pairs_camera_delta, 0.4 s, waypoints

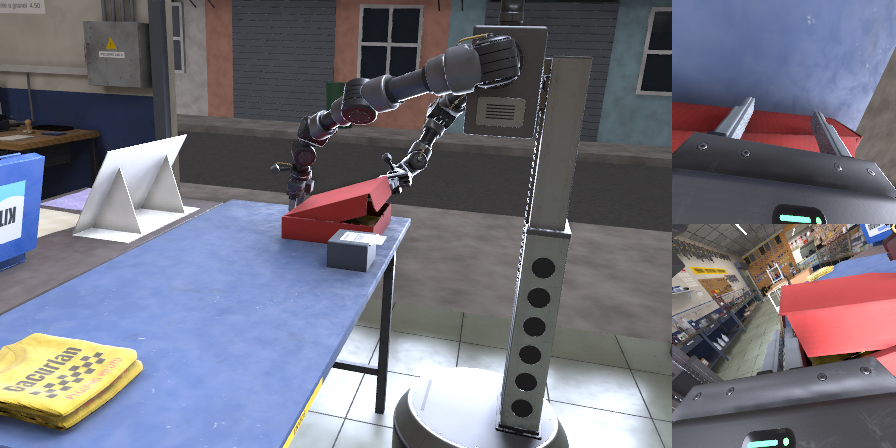R 180 -126 1847, -28 26 -92, -94 13 32, 4. L -134 -54 1843, -15 83 54, 28 -49 83, 80. Base. Camera 1331, 4 -96 -28

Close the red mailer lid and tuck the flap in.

R: position x=+9 y=-4 z=-4 rotation rx=-4.8 ry=+4.7 rz=-15.9 grip=+15 | L: position x=+0 y=+0 z=+0 rotation rx=+0.0 ry=-0.1 rz=+0.0 grip=-1 | base forward=+0 left=+0 turn_left=+0.0
